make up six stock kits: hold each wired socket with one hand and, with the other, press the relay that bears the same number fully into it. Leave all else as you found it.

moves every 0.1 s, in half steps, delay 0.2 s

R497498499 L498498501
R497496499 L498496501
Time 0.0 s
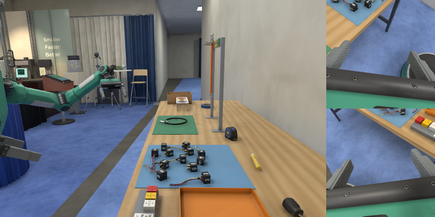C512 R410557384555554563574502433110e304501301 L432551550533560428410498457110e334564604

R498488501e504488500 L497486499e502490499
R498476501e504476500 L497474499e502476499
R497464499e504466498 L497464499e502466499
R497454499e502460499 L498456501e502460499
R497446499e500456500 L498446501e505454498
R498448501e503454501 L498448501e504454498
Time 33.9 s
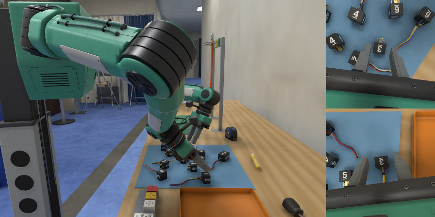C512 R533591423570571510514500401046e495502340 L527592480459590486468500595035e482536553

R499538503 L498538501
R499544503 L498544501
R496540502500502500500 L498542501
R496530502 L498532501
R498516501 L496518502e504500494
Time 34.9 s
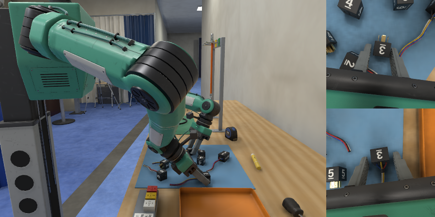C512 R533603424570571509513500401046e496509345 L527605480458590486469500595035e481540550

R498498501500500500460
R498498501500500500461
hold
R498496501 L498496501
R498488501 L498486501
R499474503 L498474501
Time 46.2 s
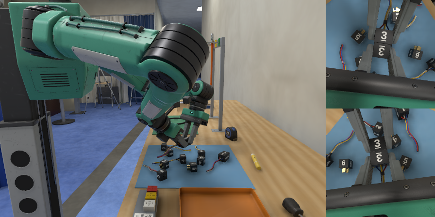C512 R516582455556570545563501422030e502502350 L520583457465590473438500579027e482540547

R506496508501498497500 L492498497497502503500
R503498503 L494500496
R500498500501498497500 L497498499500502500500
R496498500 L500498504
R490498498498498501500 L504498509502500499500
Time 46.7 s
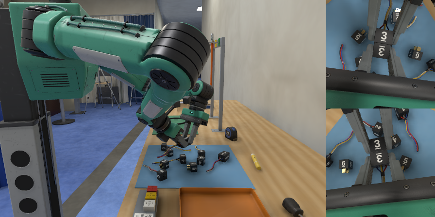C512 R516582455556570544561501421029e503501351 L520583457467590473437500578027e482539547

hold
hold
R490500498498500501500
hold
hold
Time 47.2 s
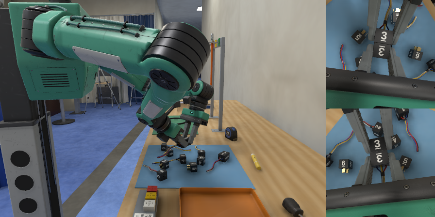C512 R516582455556571544561501421029e503501351 L520583457467590473437500578027e482539547

L498498501500500500500
hold
R492498497
hold
hold
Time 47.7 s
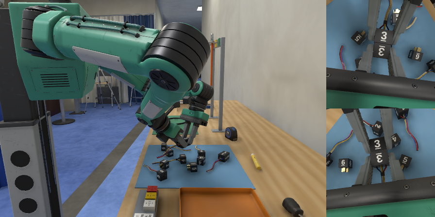C512 R516582454556571543561501421029e502501351 L519583457466590472437500578027e482540547

L498498501500500500500
hold
hold
hold
L498498501
hold
hold
hold
L499498503500500500519
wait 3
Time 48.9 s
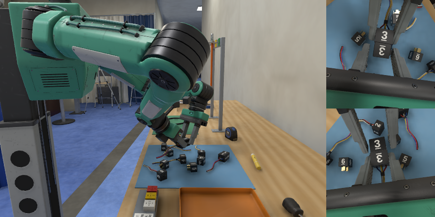C512 R515582454555571543561500421029e502501351 L519583457466590472437500578046e482540547

hold
R498496501504496500500 L506488508503500497500
R496494500509492500500 L514474518
R499492498513486501500 L517454519501496497500
R506490495518480501500 L515444515498492501500
R525488491521476497500 L506452504496482500500
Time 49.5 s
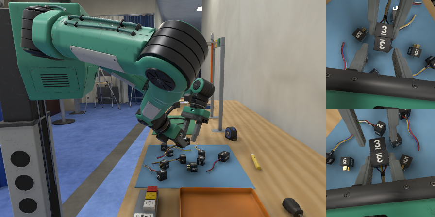C512 R516581454551568552567506426029e500500346 L522577459468591473436500577046e483537548

R543488489521472493500 L494474492492472501500
R558490487515468489500 L484490483492466501500
R570492486511466486500 L481496482490462502500
R579494486507466486500 L479498479489462500500
R579500484502468486500 L477502478489464500500
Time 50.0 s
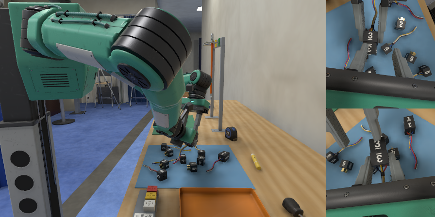C512 R528579451540556572584509446029e491498335 L521572457475588460419504559046e480540553

R573502487496468486500 L473504475489464500500
R565506488492466488500 L472508473490462502500
R557508490487468491500 L472508471491464500500e468532506
R547512492483470492500 L470512472491464500500e467532504
R542512492480470496500 L467514471489464500500
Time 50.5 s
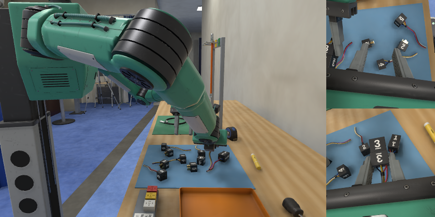C512 R547581447523556580597498474029e494498338 L514574449491584447404507528046e471550555

R538514492479470498500 L467516471490464502500
R533516492478470501500 L467516471489464500500
R527520492477472504500 L466518469489462500500
R522522495484480507500 L466520469489464500500e433558469
R514524498493490510500 L469520470491464500500e413570447
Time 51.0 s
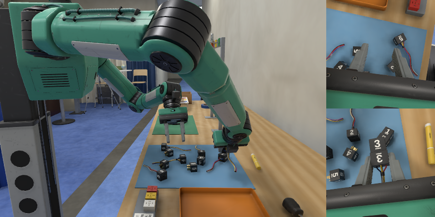C512 R557587444500571570600496504029e504492351 L506579440511578439401506490046e459561554

R505538498496496506500 L470520472491464500500e393574432
R499554498496498502500 L471522474491462500500e382568424
R498556501496498500500 L472524477490462502500e375556418
R496548502 L476524480490464502500e370544411
R498530501499500498500 L476528480491466500500e376530415
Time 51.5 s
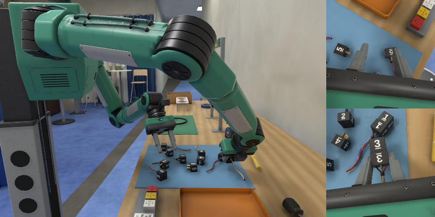C512 R559598444494573568600500508029e508499359 L499584434529574439408503460046e431578537

R496516502499500498514 L474532481495472498500e389518425
R498504501 L477532484497482499500e413506438
R499500503500500500500 L487530491e437500454
L492522497500498500500e465498472
R498498501
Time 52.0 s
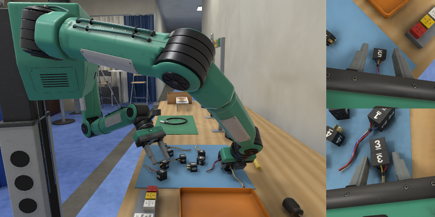C512 R559602444495574567600500508043e508503361 L494592429541571442418500442046e405582519

R498486501
R498472501
R496452502499496498497
R490436502499492498500
R484442503499480498500
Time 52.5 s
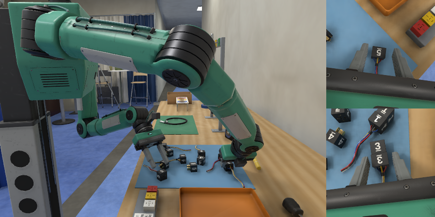C512 R559596444494574567600499510040e508499359 L494593429541571443419500442046e403582518

R479462503497468499500e510480513 L498498501
R476476504497462499500e512486521
R476480504497462499500
R470484502497462499500
R469486503498462496500
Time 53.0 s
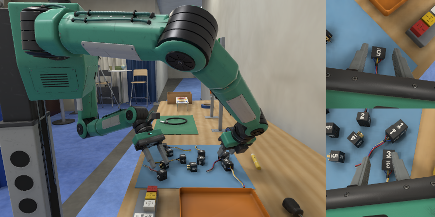C512 R553587444476575561592498538040e509492360 L494593429541571443419500442046e403582518

R469488503498462496500
R469488503497460497500
R467490504497460499500
R467492504497462499500e514494531
R466494502497462497500e514494531
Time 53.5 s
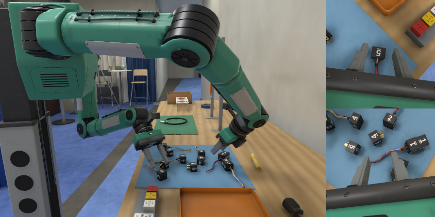C512 R546585445460577550575497566040e512491365 L494593429541571443419500442046e403582518

R466494502497462497500e510492528
R468496501498462496500e511494530
R468498501497460497500
R468498501497460497500
R468500501497462499500
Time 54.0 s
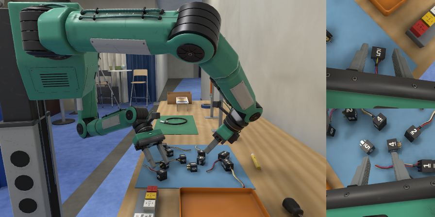C512 R538585445448579531548497588040e514488372 L494593429541571443419500442046e403582518

R469504499497462499500e505514522
R471504500497462497500e505518520
R474504501497462497500
R476504500498462496500
R477508502499464498500
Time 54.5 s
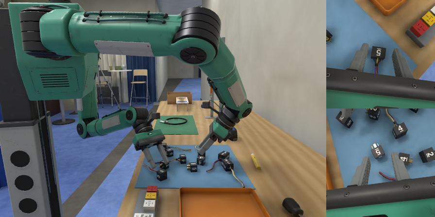C512 R530586444442581507511499599040e516490378 L494593429541571443419500442046e403583517

R480510500497468499500
R483516501497478499500
R485518500499490498500
R487514501
R494506501500498500500
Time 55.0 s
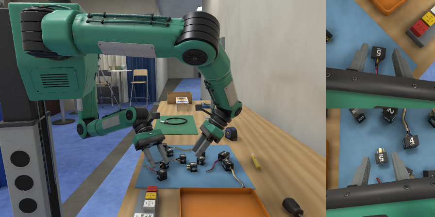C512 R526590444443582495491500600040e517491383 L494593429541571443419500442046e403582517

hold
R499498503
hold
R501508502 L498508501
R501520502499502498500 L498520501e487498491
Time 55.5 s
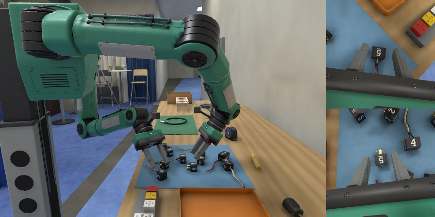C512 R525591444443582495490500599040e517492384 L494593429541571443419500442046e403582517

R501536502 L498534501e473496479
R501544502 L500542500e465494472
R498544501e494548507 L498542501e471496476
R498534501e493544503 L498532501e478496481
R497522499500500500500 L498520501e489498490
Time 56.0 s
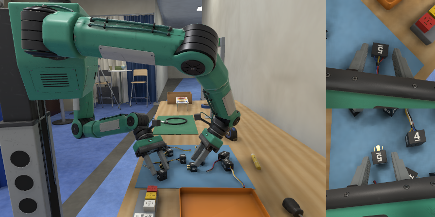C512 R526601445443582495491500600040e516499386 L494603429541571442418500442046e396582513

R498510501 L498508501
hold
hold
R498498501500500500460 L498504501500500500460
L498504501500500500460
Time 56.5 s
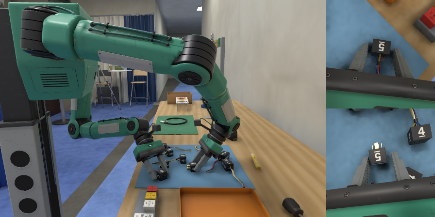C512 R526603444443582495491500600040e516503386 L494604429541571442419500442046e395581511

L499504503502500499460
L498504501502500499490
L498502501500500500490
R498490501 L498494501500500500490
R498478501 L498482501
R498456501500502500500 L497458499
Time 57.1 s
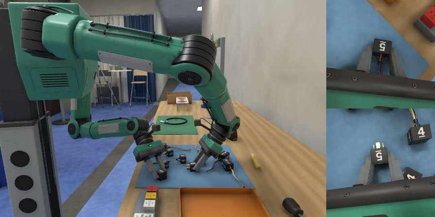C512 R526603444443582495491500600027e516502386 L494604429541570442419500442029e394581511

R498436501500504500500 L498436501
R496438502504514498500 L498424514504496498500e508498488
R495454502510526498500 L498420534506490495500e501498493
R493468503513534499500 L500438564510484489500e476498495
R493474503512536497500 L504462588513478485500e450494492
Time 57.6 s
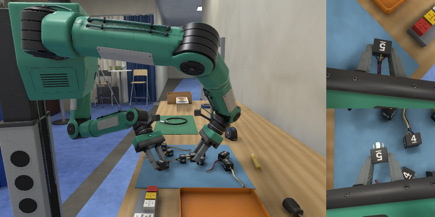C512 R526591445444583501498498600027e515494377 L494591431543571444420502440029e395581508

R490478507512536497500 L509482603517474484500e445492500
R487480510514536496500 L514492605516472482500e451492502
R485482511514534496500 L523500586515476485500e466494498
R483484512512534497500 L531502559512480488500
R480488513512536497500 L530500528507488492500
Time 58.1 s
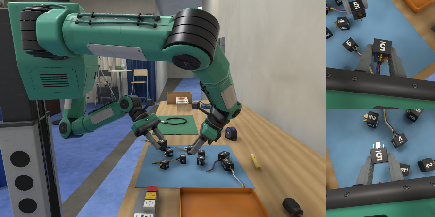C512 R523585446452582530532485593027e510492361 L498584456563569466437521426029e382579508

R476490515512536497500e474498452 L523502507
R472490517512530497500e479498463 L513500499
R470492520510522498500e488494479
R470496522505514498500e497496493
R478496519 Le502500499
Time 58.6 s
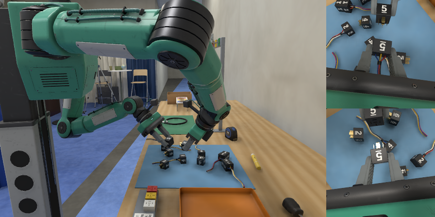C512 R518583450465580549555475580027e504491351 L503584459567568472441526423029e385579507

R487498510
R493498503
hold
hold
R494498501
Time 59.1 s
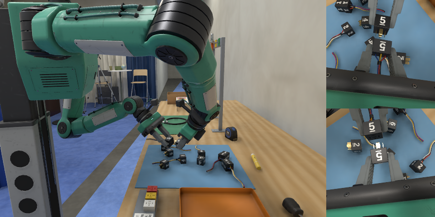C512 R514582453467579552558474577027e504490351 L503584459567568471441526423029e385579506

R490498502
R486496504
R485496505501500502500
R487498506
R492498506
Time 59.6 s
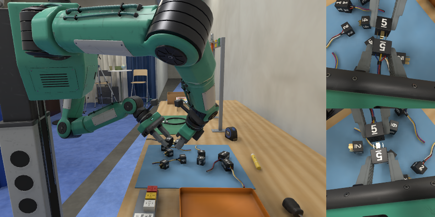C512 R512582453467579552558474577027e504490351 L503584459567568471441526423029e384579506

R494498505
R494498505
R492498506500498500500 L500498500
R492498506 L502498499499500498500
hold
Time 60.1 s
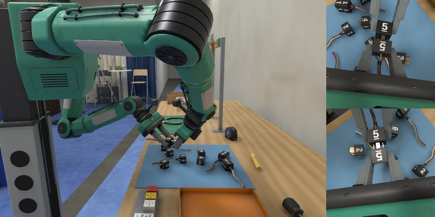C512 R511582454467579552558474577027e505490351 L503584459567568472441526423029e385579506

hold
R488498508500498500500 L501498497500502500500
R485500511500496500500 L503498497
R483500512504500505500 L505496496496498495500
R482500513506506508500 L507496492494494492500e502502510
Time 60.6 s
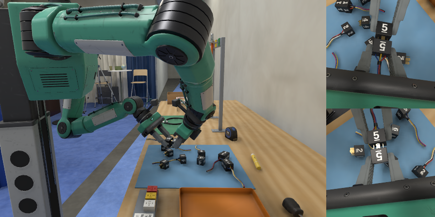C512 R510582454467579551557474577027e505489352 L503584459567569472441526424029e385579507

R483500510502500504500 L506496493498500496500e520508520
R483498512498490496500 L506496493502510504500e535508515
R485500511501496502500 L508498494498504501500e511500491
R485500511506506508500 L508498494494494492500e493496490
R482500508503500503500 L505498491498500496500e508502503
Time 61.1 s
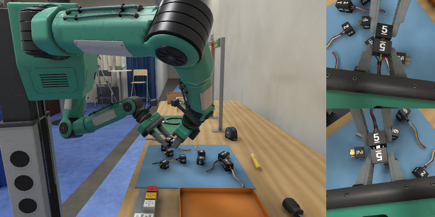C512 R510582455467579551557473578027e505490352 L503584459566569471440526424029e386580508

R483498510498490496500 L506496493502508504500
R486498513501496502500 L508496494497502499500e510500489
R485502511504506509500 L508498494494494492500e491498491
R482500508502500505500 L505498491498500496500e509502505
R484498509498492496500 L506496493503508503500e528506509
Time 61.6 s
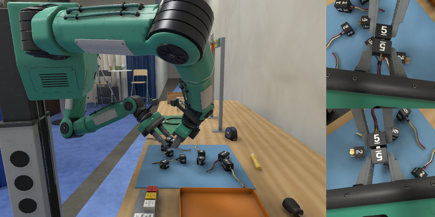C512 R510582455466578553559474576027e504490351 L503584459568567472443526422029e385579508

R486500513501496502500 L506496495499502498500e507498486
R485502511506504508500 L506498495492494493500e484492474
R484500507503500503500 L506498493497500497500
R484498509498492496500 L506496493503508503500
R486498513501498502500 L507496497499502498500
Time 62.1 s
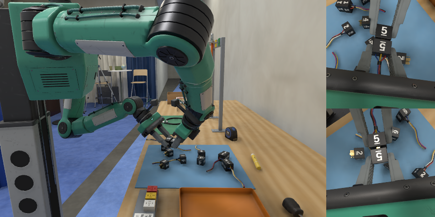C512 R509582455466578553559474576027e504490351 L503584459569567472443526422029e384579507

R485502511504506509500 L507498497492494493500
R484500509502500504500 L506498493497500497500
R484498509498490496500 L506496493503508503500
R487498510501496502500 L506496495499502498500
R485502511506506508500 L506498495494494492500
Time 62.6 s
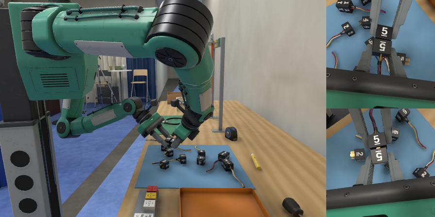C512 R509582455467579551557473578027e505490352 L503584459567569471441526424029e385579507

R484500509503502503500 L506498493497500497500
R484498509498492496500 L506496493502508504500
R487498510501496502500 L506496495499502498500
R485502511506504508500 L506498495494494492500e495498498
R484500507502500504500 L506498493498500496500
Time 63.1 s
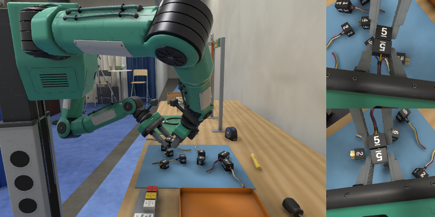C512 R509582455467579552557473577027e505490352 L503584459567568471441526424029e385579506

R486498508498492496500 L506496493503508503500
R487498510501498502500 L507496497500502500500
R485502511506506508500 L506498495492494493500
R484500509502500504500 L506498493497500497500
R484498509497492497500 L504496494503508503500
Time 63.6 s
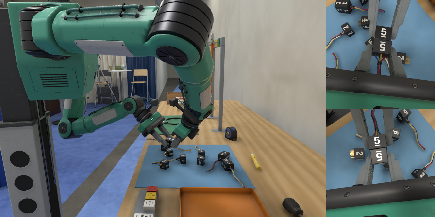C512 R509582455467578553559473576027e504491351 L503584459568567472442526422029e384579506

R487498510501496502500 L507496497499502498500
R487502510506504508500 L506498495494494492500
R486500508503500503500 L506498493497500497500e508502503
R486498508498492496500 L504496494502508504500
R487500510501498502500 L505496496499502498500
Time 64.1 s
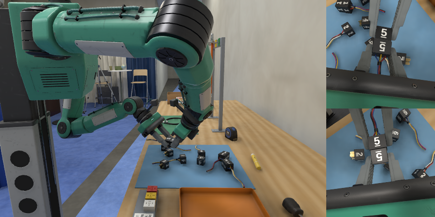C512 R508582455467578553559473576027e504491351 L503584459568567472442526423029e384579506

R487502510505506506500 L505498496495494494500
R485500507502500504500 L504496494497500497500
R486498508497492497500 L504494494502508504500
R487500510500498500500 L505496498499502498500
R487502510505504506500e497512497 L505498496495494494500
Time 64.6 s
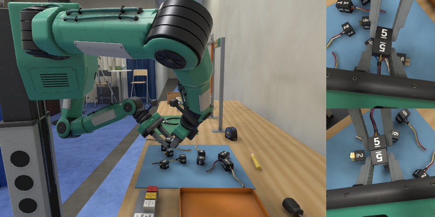C512 R508582455466578553558473577027e505491352 L503584459568568472442526423029e385579507

R485500507503500503500e502504505 L504498494497500497500e508502503
R488498508498492496500e510496517 L506494493501508502500
R489500509500496500500e502508505 L505498496499502498500
R487500510505504506500e496516495 L505498496495494494500
R485500507502500504500 L504498494498500496500
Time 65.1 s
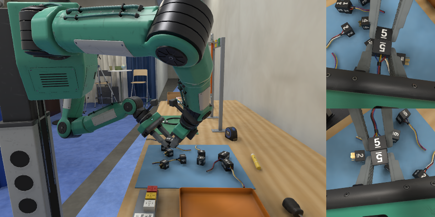C512 R508582456467579552557473577027e505490352 L503584459568568472442526423029e385579507

R488498508498492496500 L505494496502508504500
R489500509500498500500 L505496498500504500500
R489502509505506506500 L505500496495496494500
R487500506502500504500 L504498494497500497500
R488498508497492497500 L502494495502508504500
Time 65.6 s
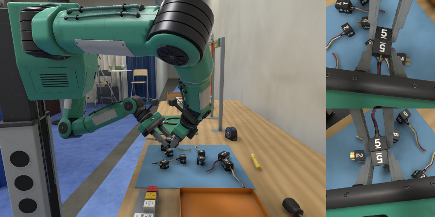C512 R508582456467578553558473577027e505491352 L503584459568568471441526423029e384579507

R489498509500498500500 L504496498500502500500
R489502509505506506500 L505498496495494494500
R487500506504504505500 L504498494
R489498505500498500500 L502496495499502498500e513504505
R494498505 L502496499501504502500e517504508
